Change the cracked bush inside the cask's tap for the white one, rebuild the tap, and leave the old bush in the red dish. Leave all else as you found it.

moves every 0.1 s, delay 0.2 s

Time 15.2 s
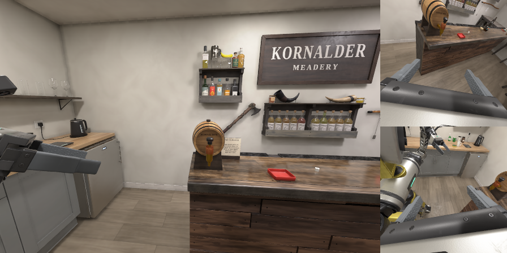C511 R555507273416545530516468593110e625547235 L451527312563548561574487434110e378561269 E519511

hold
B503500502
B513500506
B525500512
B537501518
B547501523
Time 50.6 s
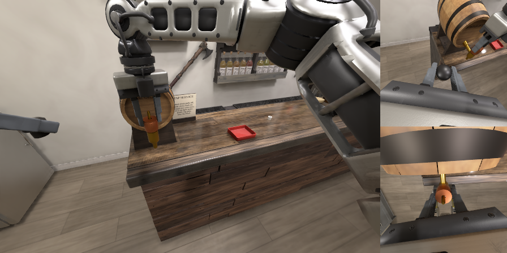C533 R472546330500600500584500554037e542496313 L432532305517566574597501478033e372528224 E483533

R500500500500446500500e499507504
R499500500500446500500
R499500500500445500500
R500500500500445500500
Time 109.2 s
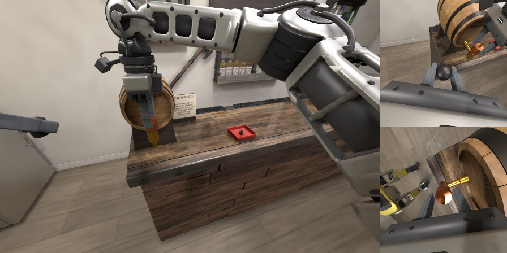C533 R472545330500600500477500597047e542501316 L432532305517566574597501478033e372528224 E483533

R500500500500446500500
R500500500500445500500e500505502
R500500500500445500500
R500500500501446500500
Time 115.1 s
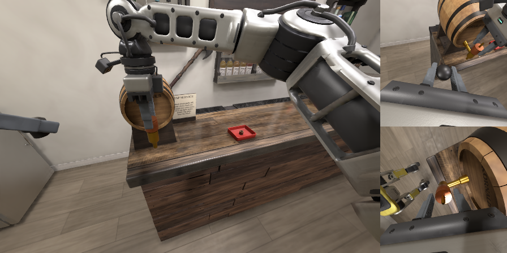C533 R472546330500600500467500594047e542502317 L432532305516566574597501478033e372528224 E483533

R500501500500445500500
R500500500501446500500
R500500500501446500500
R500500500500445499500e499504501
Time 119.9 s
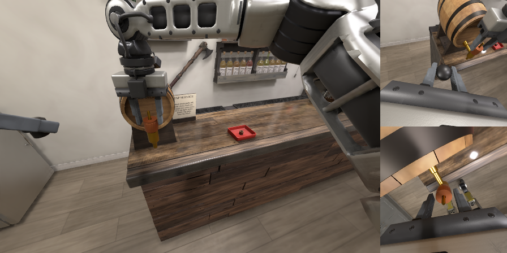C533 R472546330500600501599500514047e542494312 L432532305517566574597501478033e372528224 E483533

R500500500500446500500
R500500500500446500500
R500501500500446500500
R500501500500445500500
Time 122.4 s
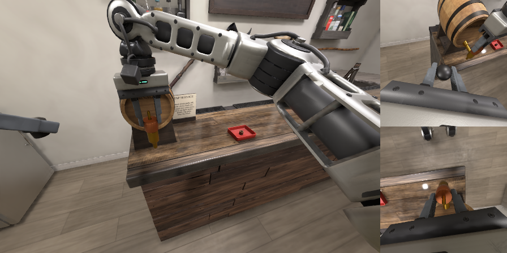C533 R472546330499600500408500462036e541509319 L432532305516566574597501478033e372528224 E483533

hold
R500500500500523500500
R500500500500546500500
R500500500500554500500
R500500500500554500500
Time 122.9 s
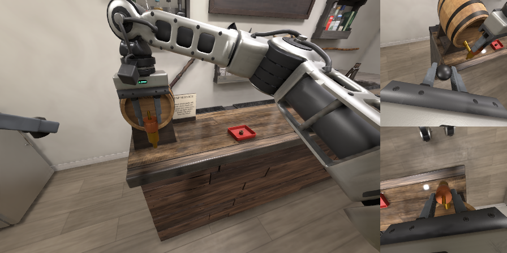C533 R472546330500600500401500485036e542508319 L432532305516566574597501478033e372528224 E483533

R500500500500554500500e501490496
R500500500500555500500
R500500500500555500500
R500500500500554500500
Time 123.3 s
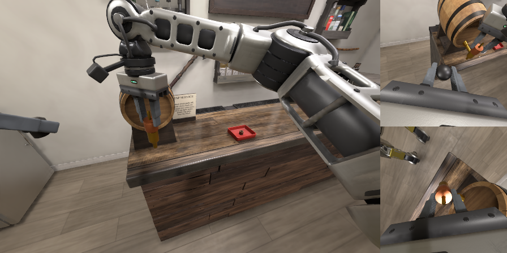C533 R472546330500600500422500562036e542504318 L432532305516566574597501478033e372528224 E483533

R500500500500554500500
R500500500500555500500e500489495
R500500500500555500500
R500500500500554500500
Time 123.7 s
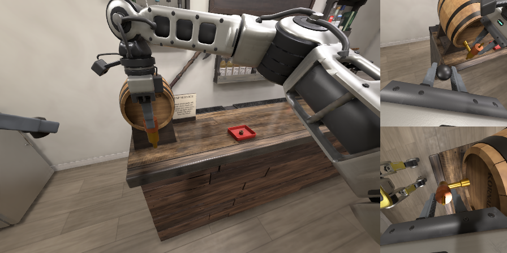C533 R472546330500600500493500600036e542501316 L432532305517566574597501478033e372528224 E483533

R500500500500554500500
R500500500500555500500
R500500500500555500500e499488492
R500500500500554501500
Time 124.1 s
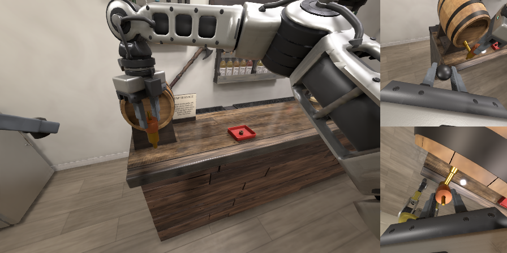C533 R472546330500600500561500580036e542498314 L432533305517566574597501478033e372529224 E483533

R500500500500554501500
R500500500500555500500
R500500500500555500500
R500500500500554500500
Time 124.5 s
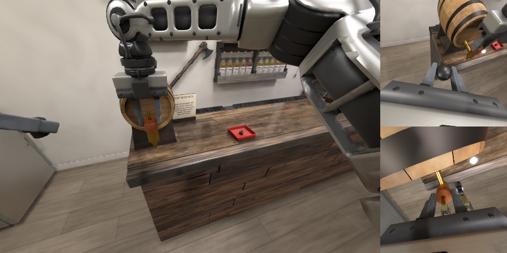C533 R472546330500600500600500499036e542492310 L432532305516566574597501478033e372528224 E483533

R500500500500554500500e496487489
R500500500500551501511
R500500500500532500500
R500500500500511500500
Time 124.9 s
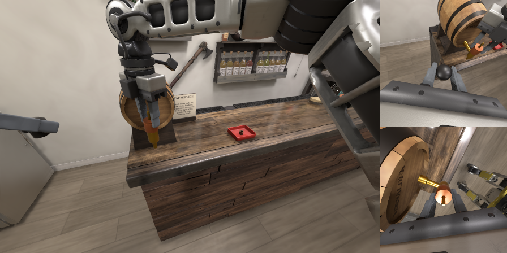C533 R472546330500600500567500426036e540487306 L432532305516566574597501478033e372528224 E483533

hold
R500500500500496500500
R500500500500477500500
R500500500500456500500
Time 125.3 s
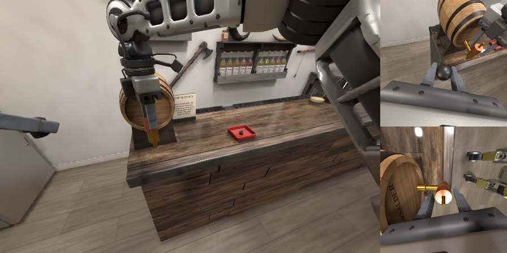C533 R472546330500600500552500415047e540487306 L432532305517566574597501478033e372528224 E483533

R500500500500447500500
R500500500500446500500
R500500501500446500500
R500500501500445500500
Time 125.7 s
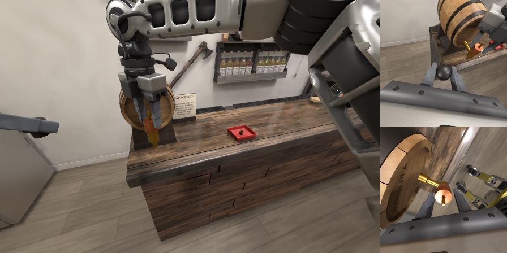C533 R472546330500600500589500454047e541490309 L432532305517566574597501478033e372528224 E483533

R500500500501445500500e502508506
R500500500501446500500
R500500500500446500500
R500500500500446500500
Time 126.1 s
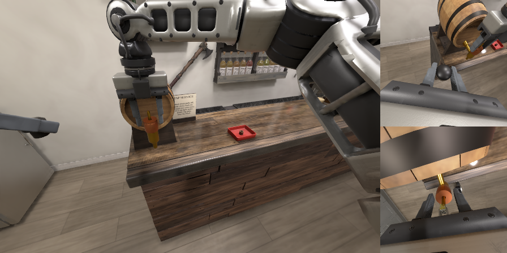C533 R472546330500600500590500544047e542496313 L432533305517566574597501478033e372529224 E483533

R500500500500445500500
R500500500500445499500
R500500500500446500500e499507503
R500500499500446500500
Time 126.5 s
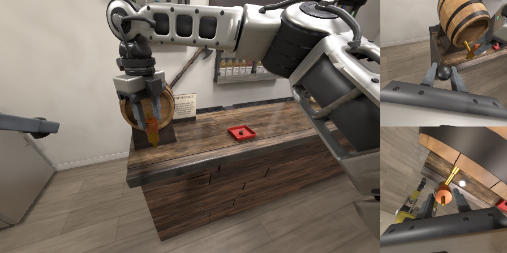C533 R472546330500600500528500596047e542501316 L432533305517566574597501478033e372529224 E483533

R500500500500445500500
R500501500500445500500
R500501500500446500500
R500500500500446500500
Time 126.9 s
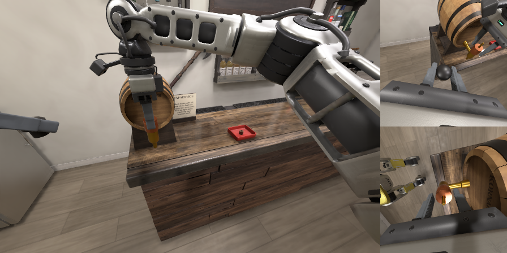C533 R472546330500600500457500590047e542503317 L432532305516566574597501478033e372528224 E483533

R500500500500446500500
R500500500501445500500e499504502
R500500500500445500500
R500500500500450499500
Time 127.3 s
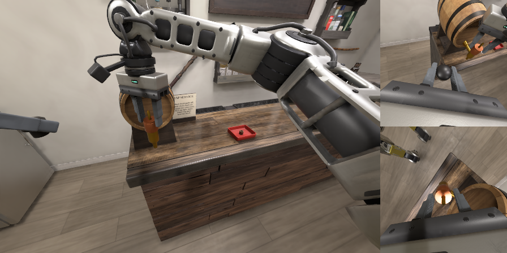C533 R472546330500600500402500520047e542507319 L432532305517566574597501478033e372528224 E483533

R500500500500469500500
R500500500500489500500
R500500500
R500500500500500500460
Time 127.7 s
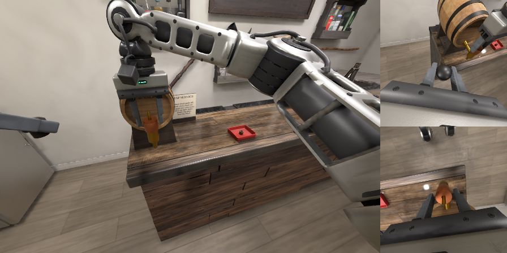C533 R472546330500600500407500463047e541509319 L432532305517566574597501478033e372528224 E483533

R500500500500500500460
R500500500500500500460
R500500500500500500490
R500500500500500500490
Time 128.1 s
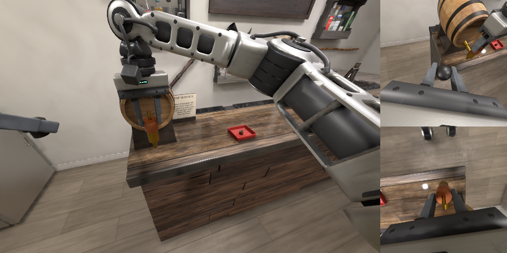C533 R472546330500600500408500462037e541509319 L432532305517566574597501478033e372528224 E483533

R500500500500500500490
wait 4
R500500500500523500500
R500500500500545500500
R500500500500553500500
R500500500500553500500e502490496
R500500500500553500500
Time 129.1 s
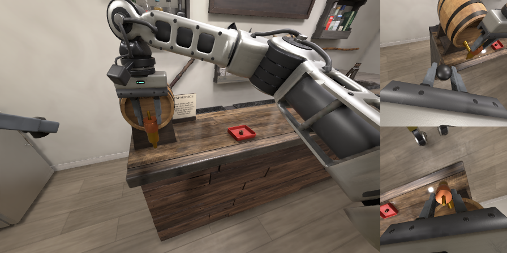C533 R472546330500600500400500504037e542508319 L432532305516566574597501478033e372528224 E483533

R500500500500554500500
R500500500500554500500
R500500500500553500500
R500500500500553500500
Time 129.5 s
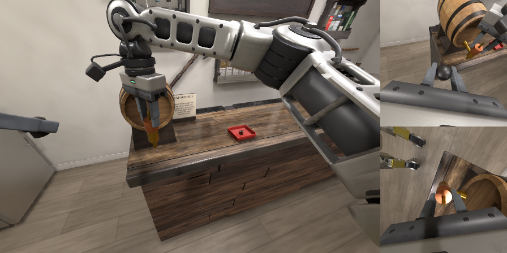C533 R472546330500600500427500568037e542505318 L432532305516566574597501478033e372528224 E483533

R499500500500554500500
R499500500500554500500e500489495
R499500500500551500500
R500500500500542500500
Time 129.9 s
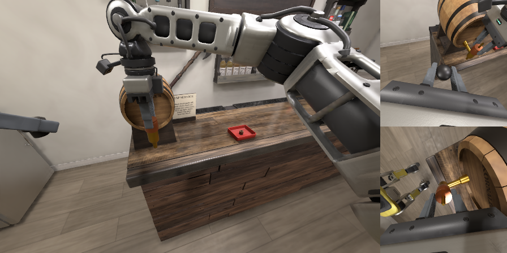C533 R472546330500600500510500600037e542500316 L432532305516566574597501478033e372528224 E483533

R500500500500533501500
R499500500500529501500
R499500500500527500500
R499500500500527500500
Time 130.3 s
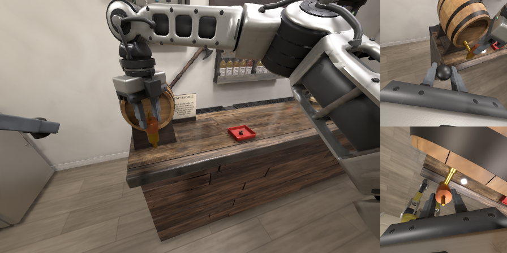C533 R472547330500600500564500577037e542498314 L432533305517566574597501478033e372529224 E483533

R500500500500526500500
R500500500500520500500
R500500500500513500500e499495496
R500500500500510500500
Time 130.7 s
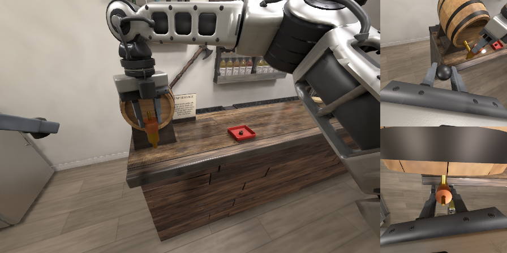C533 R472547330500600500589500546037e542496313 L432533305516566574597501478033e372529224 E483533

R500500500500509500500
R500500500500496500500
R500500500500493500500
hold
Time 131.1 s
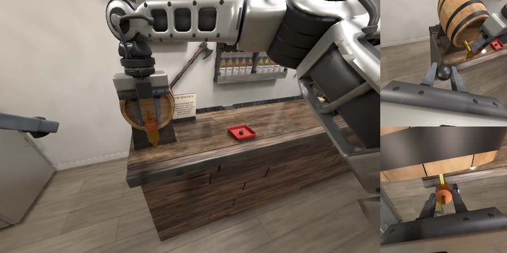C533 R472546330500600500594500534037e542495312 L432532305516566574597501478033e372528224 E483533

hold
hold
R500500500500509500500
R500500500500518500500
R500500500500521500500
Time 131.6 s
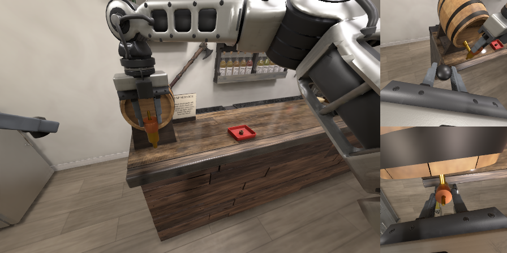C533 R472546330500600500592500539037e542495313 L432532305517566574597501478033e372528224 E483533

R500500500500519500500
R500500500500512500500
hold
hold
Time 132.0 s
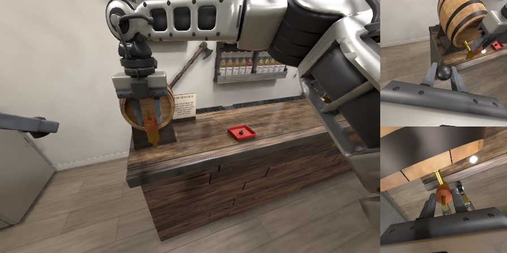C533 R472546330500600500599500512037e542494312 L432532305517566574597501478033e372528224 E483533

R500500500500507500500
R500500500500512500500
R500500500500514500500
R500500500500514500500
